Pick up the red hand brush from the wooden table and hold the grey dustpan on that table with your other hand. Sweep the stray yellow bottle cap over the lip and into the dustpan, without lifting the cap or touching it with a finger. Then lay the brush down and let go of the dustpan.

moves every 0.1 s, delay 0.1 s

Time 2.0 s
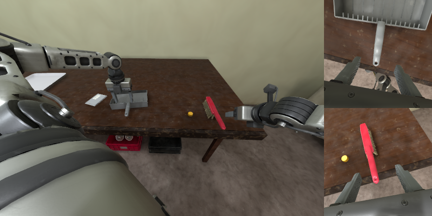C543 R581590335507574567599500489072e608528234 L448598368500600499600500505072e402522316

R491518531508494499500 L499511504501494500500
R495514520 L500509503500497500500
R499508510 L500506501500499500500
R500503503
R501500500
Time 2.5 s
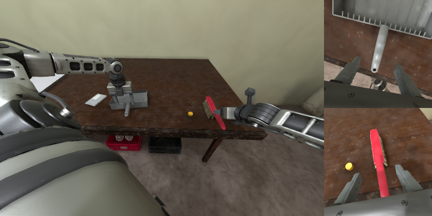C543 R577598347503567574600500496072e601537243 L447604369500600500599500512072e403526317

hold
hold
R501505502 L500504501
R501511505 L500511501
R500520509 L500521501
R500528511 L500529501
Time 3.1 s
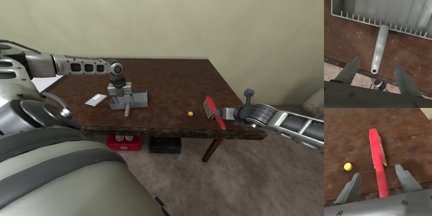C543 R577600348503567574600500496072e600539244 L447606370500600500599500512072e403527318

R501530509 L500530500
R501526506 L500525500
R500520503 L500519500
R500515502 L500515501
R500509501 L500509500
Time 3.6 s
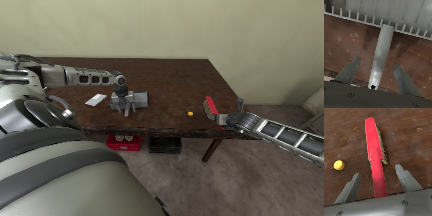C543 R577614352503567574600500496072e595548248 L447619370500600500599500512072e404535320

L500503500
hold
R500500500
R500500500500500500460 L500500500500500500460
R500500500500500500460 L500500500500500500460
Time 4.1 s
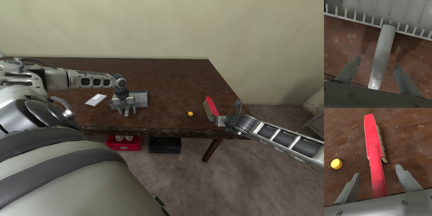C543 R577616353503567574600500496072e594550249 L447622370500600500599500512068e405537320

R500500500500500500460 L500500500500500500460
R500500500500500500463 L500500500500500500468
R500500500
hold
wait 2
R500499500 L500499497500503500500
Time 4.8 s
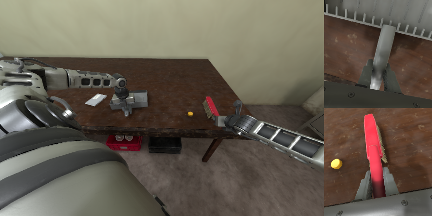C543 R577616353503567574600500496022e594550249 L447622370500600500599500512022e405537320

R500497500 L499498494500506500500
R500495500 L498496492500511500500
R500493501 L497496491500514500500
R500491501 L497495491501516500500
R500491499 L497495491501517500500
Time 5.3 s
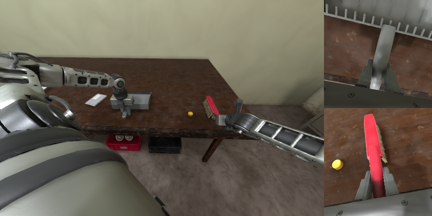C543 R577614353503568573600500496022e594548249 L446621366500600498600500494022e404533319

R499490498502499500500 L496496493502518500500
R498489497 L496498494502518500500
R496490495502498500500 L497498496502518501500
R494492492 L499498498501517500500
R493496490501498500500 L499498501501517500500
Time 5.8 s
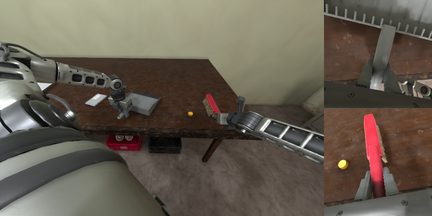C543 R576610351501567574600500498022e597546247 L445620362499600499591500459022e403527318

R491498489 L500499502501518500500
R491500487501498500500 L502499504502518500500
R490500486501497500500 L503499506502518499500
R490500487500497500500 L504499507501517499500
R490500487500497500500 L505499508501517500500
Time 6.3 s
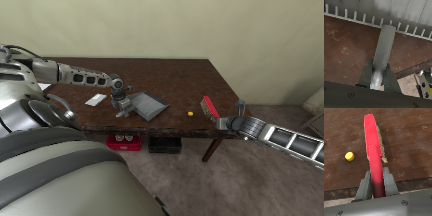C543 R571609344498567574600500502022e601546243 L445620364499600499572500430022e403528318

R491500488501498500500 L507499509501518500500
R492500488501498500500 L509498510501518499500
R492499489501498500500 L510498512502518499500
R493499490501498500500 L511499514502518499500
R493500491 L514500514501518499500
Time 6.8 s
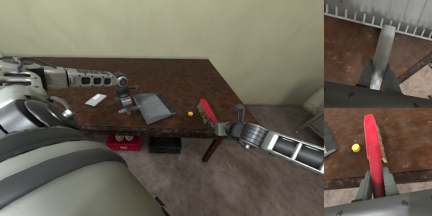C543 R566609337495567574600500506022e603547239 L449619369498600500543501410022e405536320

R494500492501499500500 L516500514501518499500
R495500493501499500500 L518500515501518499500
R495500494 L519501515501517499500
R496499495501499500500 L520502514501516499500
R496499496501498500500 L518502512501514499500
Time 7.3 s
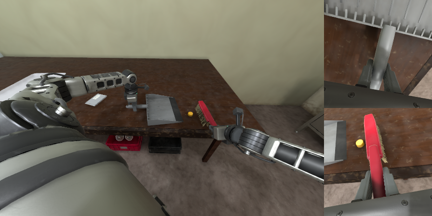C543 R563610333494567574600500508022e604548237 L459620377497600500510501401022e412550324

R498499497 L514502509501511499500
R499499497 L509502506500507499500
R499499499 L505501503500504499500
hold
R500499500
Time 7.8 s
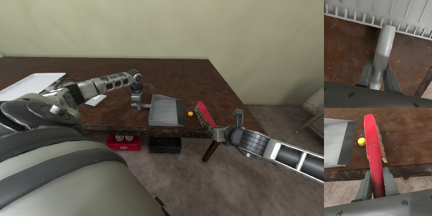C543 R562610332493567574600500510022e605548236 L464621381498600501495501400022e418556326

hold
R500500500 L500499500500500500500
R499505500
R498511500
R495513499
R490511499
R483506499
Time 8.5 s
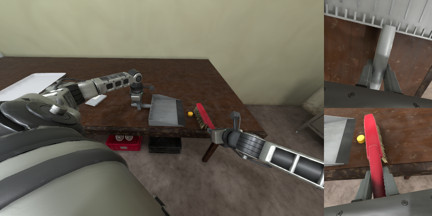C543 R561614332493567574600500510022e604552236 L464621381498600501495501400022e418556326

R478501498
R476499501
R478499506 L500499499500500500500
R484499514
R489499521
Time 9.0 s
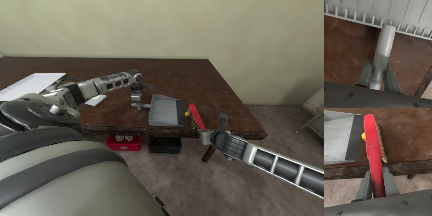C543 R550616333493567574600500510022e599556241 L464621381498600501495501400022e419556326

R491499525 L500500500
R491498525
R490498522
R487497518
R479495512
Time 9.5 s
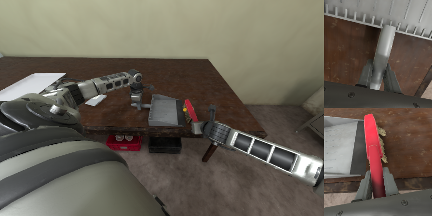C543 R544616345494567574600500509022e590556250 L464621381498600501495501400022e418556326

R471494506
R465496500
R466497497
R466498496
R469499496
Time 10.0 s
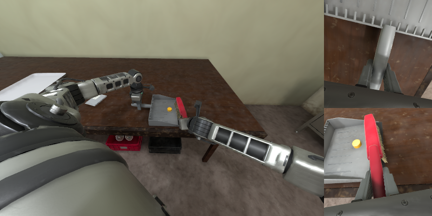C543 R529614348493567574600500510022e580557257 L464621381498600501495501400022e418556326

R477499497
R486499499
R494499499
hold
R499499500
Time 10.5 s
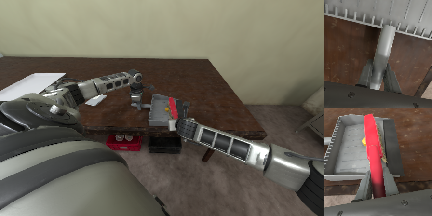C543 R518614347493567574600500509022e574558260 L464621381498600501495501400022e418556326

hold
R501499500
R506499500
R513498499
R522498499
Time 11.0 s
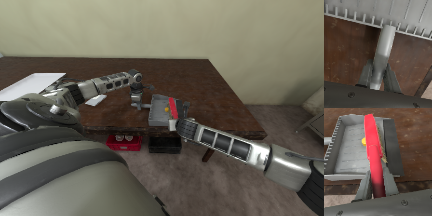C543 R519614347493567574600500510022e575558259 L464621381498600501495500400022e419556326

R531497499
R537496499 L496499498500497500500
R542496500 L491499495500494499500
R544497502501502500500 L484500493500490499500
R544497503501504500500 L480500490500486498500
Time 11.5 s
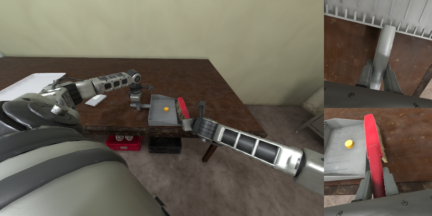C543 R536613346493567574600500510022e586554254 L462621380498600501499501400022e416555326

R544497505501505500500 L478500488500483498500
R544497507501505500500 L479499487500482498500
R545498508501505500500 L480499488499482498500
R544498508501505500500 L481499488499482498500
R539498508501505500500 L483499489500482499500
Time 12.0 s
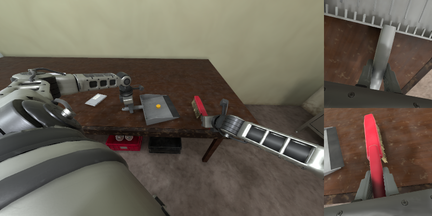C543 R561612349499567574600500502022e594550249 L451622374499600500531500405022e407544321

R534500507501504500500 L485499490500482499500
R524504505 L487499491500482499500
R515509503501501499500 L488499492501482499500
R506510502 L490499493501482499500
R501508501 L492499494500482498500
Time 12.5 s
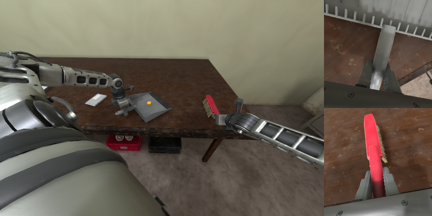C543 R577614352503567574600500496022e595549248 L442622368499600500562500422022e404531319

R500504500 L493499496500482498500
L494499498501482499500
L496499499501482500500
L497499501501482499500
L498499503501482499500
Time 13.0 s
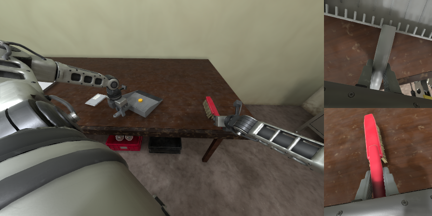C543 R577616353503567575600500496022e594551248 L438622366500600500586500449022e403526318

L499499505501482499500
L500499507502484499500
L500499507502486499500
L500499506501489500500
L500499505501493500500
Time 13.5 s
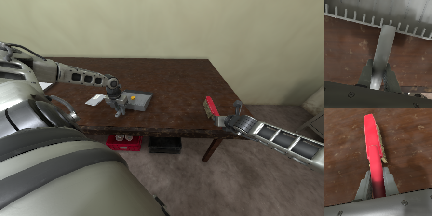C543 R577616353503567574600500496022e594551248 L438622369500600500598500479022e403527318

hold
hold
L500500500502500500500
hold
hold
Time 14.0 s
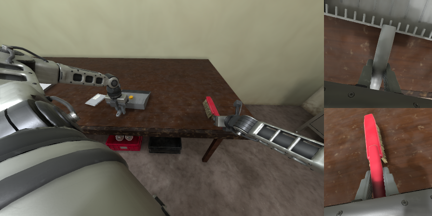C543 R577616353503567574600500496022e594551248 L438622370500600500599500486022e404529318

R500500500500500500540 L500499501
R500500500500500500540
R500500500500500500540
R500500500500500500522
hold
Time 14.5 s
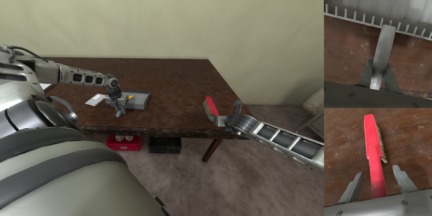C543 R577616353503567574600500496062e594551248 L437622370500600500599500486022e404529319

hold
hold
hold
hold
hold
R500494499 L500499500500500500540
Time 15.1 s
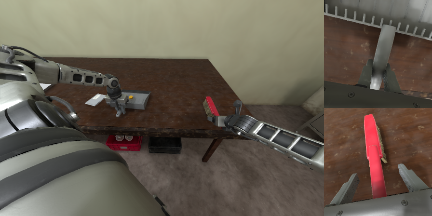C543 R577616353503567574600500496084e594551248 L437622370500600500599500486022e404529319

R500486498 L500499500500500500540
R500477497 L500500500500500500540
R499470496 L500500500500500500522
R500463494 L500494500
R500459491 L500487500
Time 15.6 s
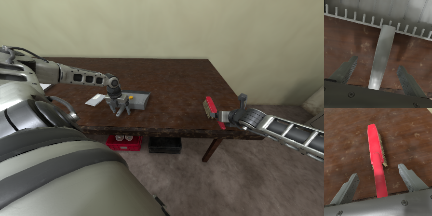C543 R577605351503567574600499496084e597545247 L438621370500600500599500486084e404529319

R500462490 L500478500
R499469491 L500470500
R499478493 L500463500
R500486495 L500459499
R500493498 L500462500
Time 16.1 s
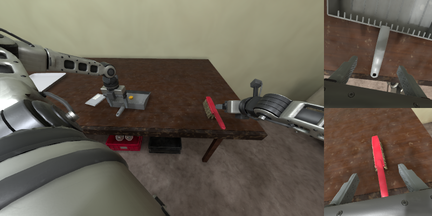C543 R577588347503567574600499496084e603534242 L437606370500600500599500486084e403519316

L501469500
R500500500 L500478500
L500485500
L500493500
L500498500
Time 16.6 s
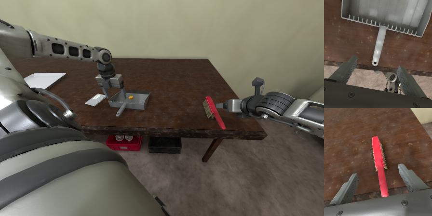C543 R577587346503567574600499496084e603533241 L438592370500600500599500486084e403511313

hold
hold
hold
hold
hold
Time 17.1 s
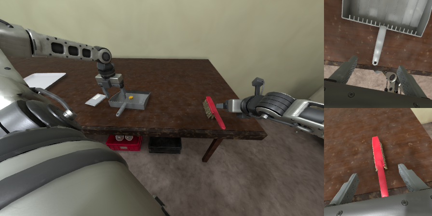C543 R577587346503567574600499496084e603533241 L438592370500600500599500486084e403510313

hold
hold
hold
hold
hold
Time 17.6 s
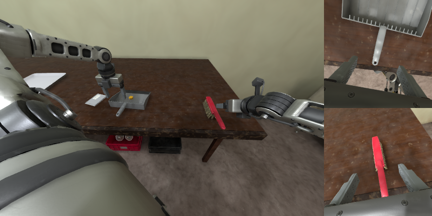C543 R577587346503567574600499496084e603533241 L438592370500600500599500486084e403510313

done
